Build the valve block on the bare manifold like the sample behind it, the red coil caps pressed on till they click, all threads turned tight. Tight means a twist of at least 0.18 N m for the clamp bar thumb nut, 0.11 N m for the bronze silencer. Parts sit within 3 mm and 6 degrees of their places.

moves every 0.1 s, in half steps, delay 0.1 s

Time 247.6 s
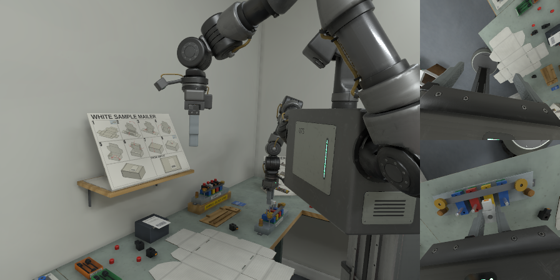C507 R582623570500600500443500418024e601494571 L487522407500600500492500600110e542436365

hold
R500502500
hold
hold
hold
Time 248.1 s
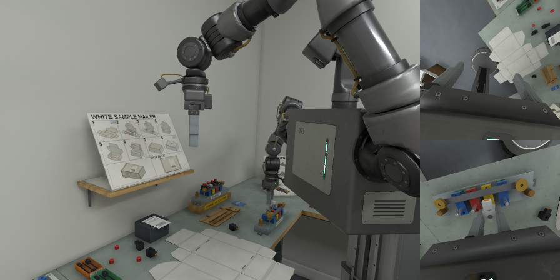C507 R582623570500600499443500418024e601494571 L487522407500600500492500600110e542436365

R501498498502500501500
R502500496
R504500495502502501500
R503502497
R501504498
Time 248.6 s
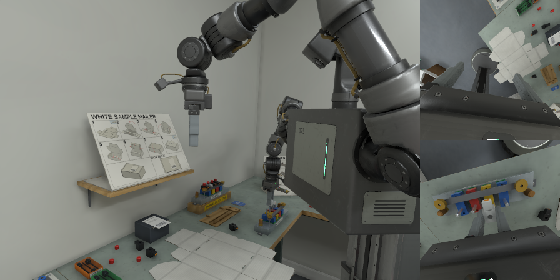C507 R582623569500600501442500419024e601494571 L487522407500600500492500600110e542436365

R500506500
R500508500
R500510500
R500512500
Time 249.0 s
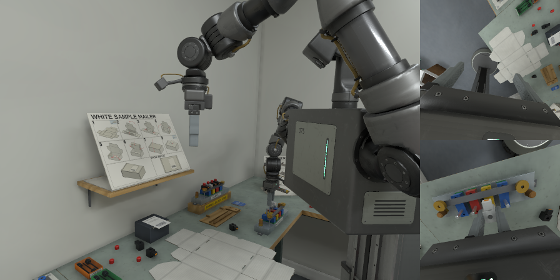C507 R582625569500600501442500419024e600495572 L487522407500600500492500600110e542436365

R500512500
R500510500
R500510500
R500510500
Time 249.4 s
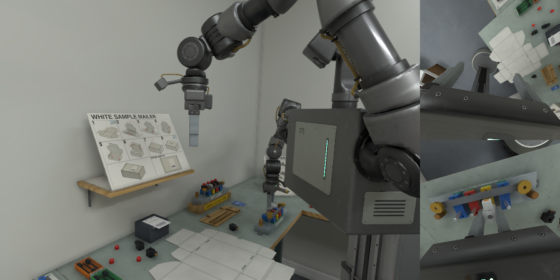C507 R582628569500600501442500419024e599498572 L487522407500600500492500600110e542436365

R500510500
R500510500
R501510498
R501510498
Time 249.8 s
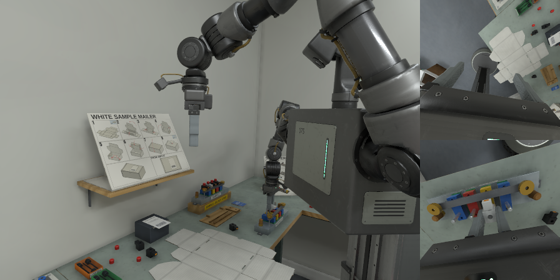C507 R582630570500600501442500419024e598500573 L487522407500600500492500600110e542436365

R498510499
R500510500
R501510498
R500510500
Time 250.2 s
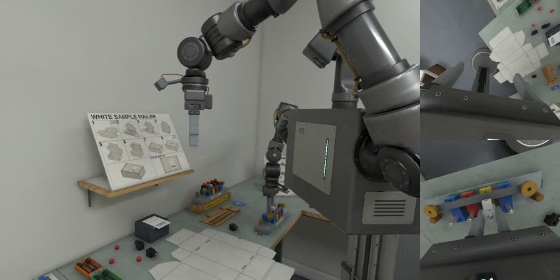C507 R582632570500600501442500419024e596502574 L487522407500600500492500600110e542436365

R500510500
R500508500
hold
hold
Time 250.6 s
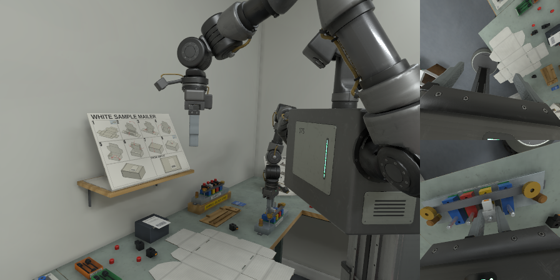C507 R582634570500600501442500419024e595503574 L487522407500600500492500600110e542436365

R501502498502500501510
R501502498500500500506
hold
hold
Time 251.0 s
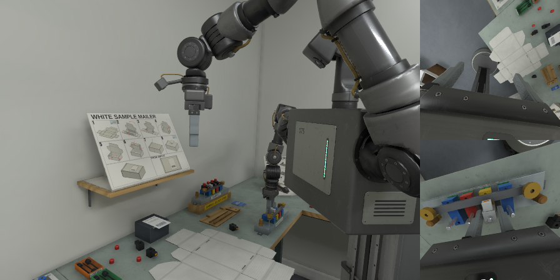C507 R582634570500600501442500419030e595503574 L487522407500600500492500600110e542437365

R500496500
R500478500
R501456498500498500500
R497444497502494501500
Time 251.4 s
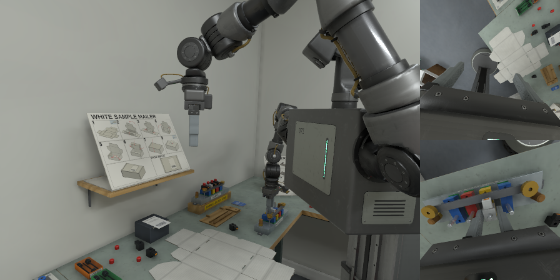C507 R582630570500600501442500418030e598499573 L487522407500600500492500600110e542436365

R490446493502486501511e524458484
R474464489500458500500e508476492
R456488481498432499500
R444508478499414497500
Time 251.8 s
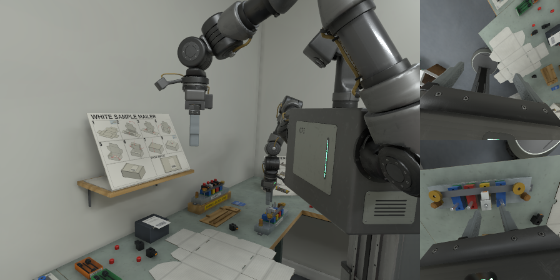C507 R577622567499600501467501406041e599494572 L487522407500600500492500600110e542436365

R439516476501406498500
R438520473500404500500
R440518472500404500500
R441518475500404500500e462536512
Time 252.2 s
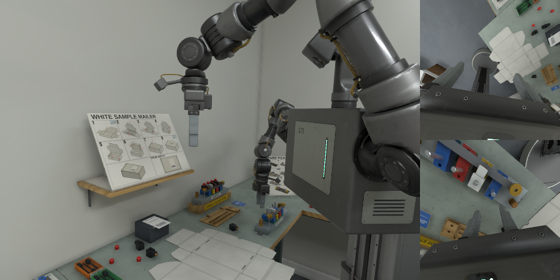C507 R564626562500600500535500406041e589500575 L487522407500600500492500600110e542436365

R439518474500404500500e463542510
R439520476502406501500
R439520474501404498500
R439520474501406498500
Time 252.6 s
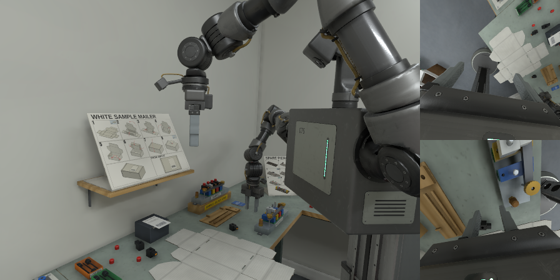C507 R551630557500600501587500451041e580509577 L487522407500600500492500600110e542436365

R439518474500404500500
R440518472500404500500
R439520474500404500500
R443524475500410500500
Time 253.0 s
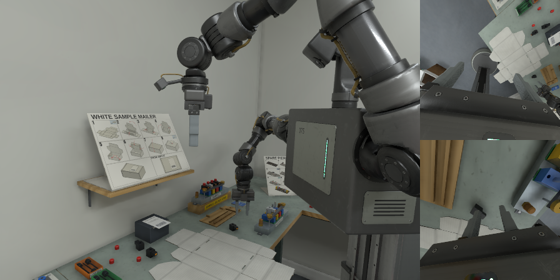C507 R539634551500600500598500518041e570518577 L487522407500600500492500600110e542436365

R449528478500418500500
R461528483500440500500
R478526490502466501500
R491516496502484501500
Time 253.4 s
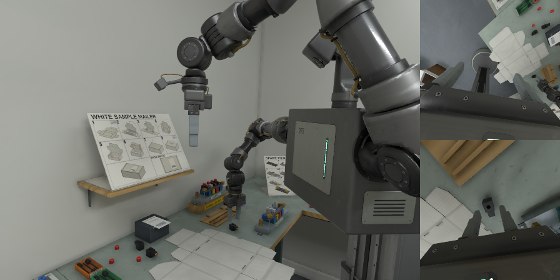C507 R530640548500600500581500559041e563526576 L487522407500600500492500600110e542436365

hold
hold
hold
hold
R502516501
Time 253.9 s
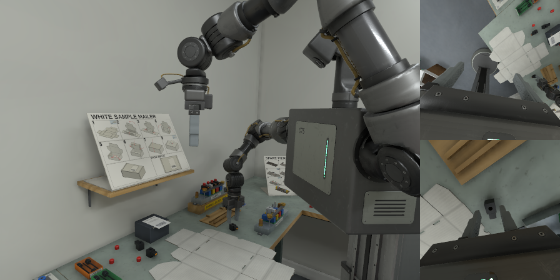C507 R530641548500600501579500561041e562527576 L487522407500600500492500600110e542436365

R504534502497500501500
R502540501
R502534501
R500522500
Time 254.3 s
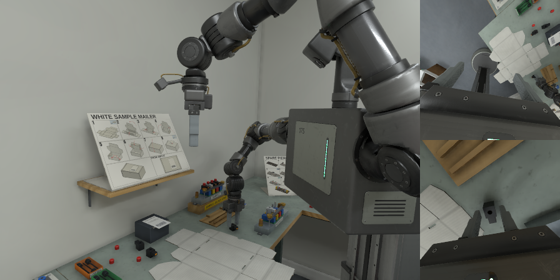C507 R530647548500600499579501561041e560530575 L487522407500600500492500600110e542436365

R500508500500502500477
hold
hold
hold
